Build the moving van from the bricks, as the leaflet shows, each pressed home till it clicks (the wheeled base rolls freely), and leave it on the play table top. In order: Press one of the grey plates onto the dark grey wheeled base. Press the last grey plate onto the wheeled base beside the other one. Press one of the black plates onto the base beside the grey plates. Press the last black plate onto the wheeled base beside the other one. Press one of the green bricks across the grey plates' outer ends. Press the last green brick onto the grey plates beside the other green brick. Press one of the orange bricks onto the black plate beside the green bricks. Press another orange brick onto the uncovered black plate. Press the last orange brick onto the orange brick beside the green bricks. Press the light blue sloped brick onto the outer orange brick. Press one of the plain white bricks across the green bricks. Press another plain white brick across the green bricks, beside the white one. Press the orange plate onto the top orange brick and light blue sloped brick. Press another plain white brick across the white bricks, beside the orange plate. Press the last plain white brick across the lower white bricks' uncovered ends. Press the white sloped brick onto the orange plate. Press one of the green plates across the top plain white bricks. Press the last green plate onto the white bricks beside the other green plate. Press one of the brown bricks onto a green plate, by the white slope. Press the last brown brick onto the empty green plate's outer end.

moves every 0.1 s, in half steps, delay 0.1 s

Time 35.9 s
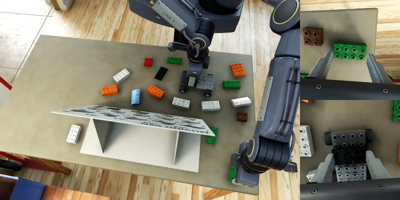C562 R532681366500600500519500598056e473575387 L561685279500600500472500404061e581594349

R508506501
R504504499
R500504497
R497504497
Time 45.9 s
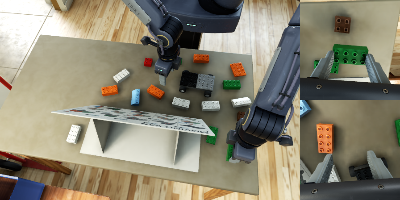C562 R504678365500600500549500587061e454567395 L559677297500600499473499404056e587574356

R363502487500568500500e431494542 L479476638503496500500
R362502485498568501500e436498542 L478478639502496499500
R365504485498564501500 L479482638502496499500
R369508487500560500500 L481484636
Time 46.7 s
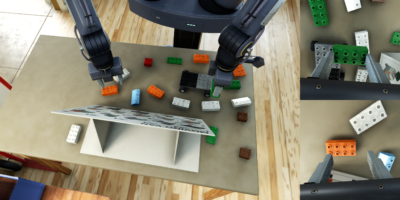C562 R453681358501600500598499521061e430567409 L550670351500600499479499402056e585545377

R496518501 L494532545
R500506500500500500500 L497530518
L501518504
L501506502
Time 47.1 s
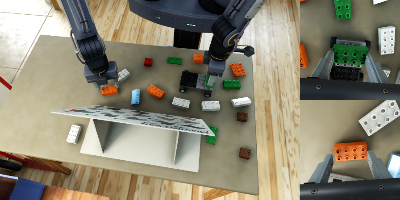C562 R449685358500600500598500518061e429569409 L548675362500600500480500402056e577545376

hold
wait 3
L503500500
R503498500
hold
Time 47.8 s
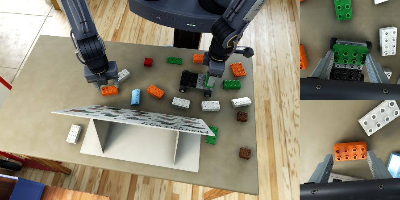C562 R449685358500600500598500518061e429569409 L549676362500600500479500402056e577546375

L500500500
hold
hold
L501504502500502500500
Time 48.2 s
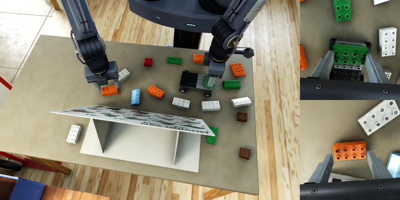C562 R450685358500600500598500518061e429569408 L549677362500600500479500402056e577546375

L501508502500504500500
L502508499
L499506496498502501500
L499506498
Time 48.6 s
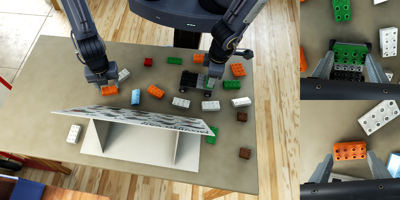C562 R450685358500600500598500518061e429569408 L549678362501600500478501403056e576547374

L500512500
L500516500
L503518500
L503510500
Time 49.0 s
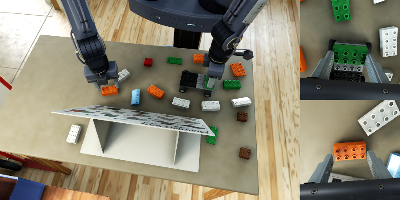C562 R450685358500600500598500518061e429569408 L549678362500600500477500403056e576547374

L503496500
R501498502
hold
L500496503
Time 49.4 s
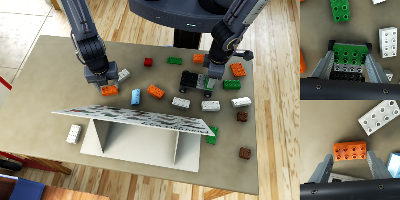C562 R450685358500600500598500518061e429569408 L549679362500600500477500403056e576547374

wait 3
L501498502500500500510
L501498502500500500505
hold
hold
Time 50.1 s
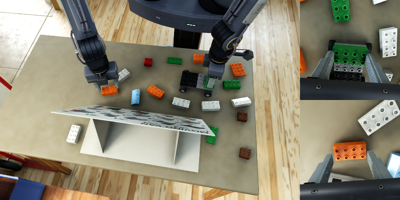C562 R450685358500600500598500518061e429569408 L549678362500600500477500403056e576547374

hold
hold
hold
hold
L500492503
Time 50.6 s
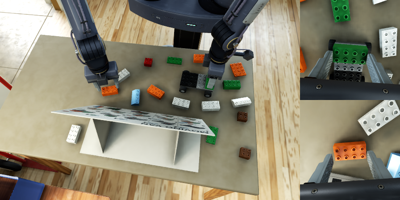C562 R450685358500600500598500518061e429569408 L549678362500600500477500403061e576547374

L501478502
L504468502500490500500
L510466502500472500500
L518472503500452500500
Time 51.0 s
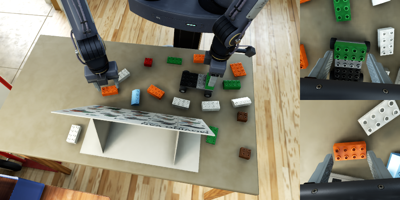C562 R450685358500600500598500518061e429569408 L549674362500600500482500402061e579545376

L530484503500440500500
L537494502500432500500
L537500502500432500500
L535504504500432500500
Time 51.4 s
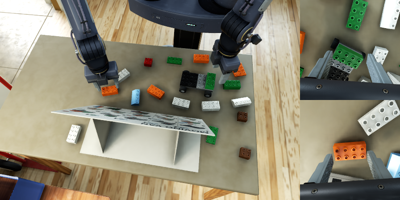C562 R450685358500600500598500518061e429569408 L555671362500600500525500403061e581541381

L534506505500432500500
L534508505500432500500
L534510502500432500500
L534512502500432500500
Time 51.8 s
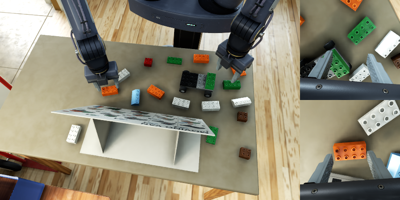C562 R450685358500600500598500518061e429569408 L562672363500600500568500426061e581540383

L532512504500432500500
L532516504500430500500
L530522503500432500500
L524530503500438500500
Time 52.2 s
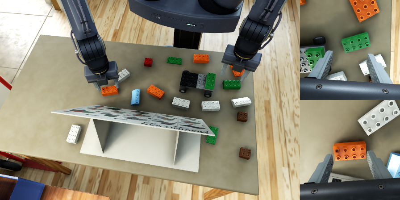C562 R450685358500600500598500518061e429569408 L569676363500600500594500467061e579541381

L515532502499450498500
L510532502499466498500
L504530502500486500500
L501524502
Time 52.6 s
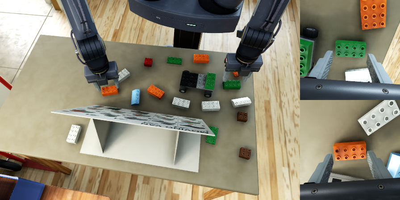C562 R450685358500600500598500518061e429569408 L572682363500600500600500498061e576546375

hold
hold
hold
hold
L501508502
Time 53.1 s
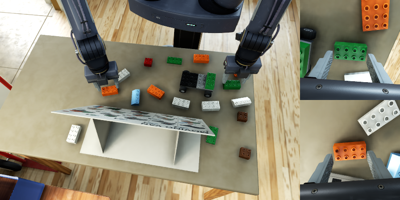C562 R450685358500600500598500518061e429569408 L572685363500600500600500498061e575548373

L501516502
L501518502
L500516503
L500510503
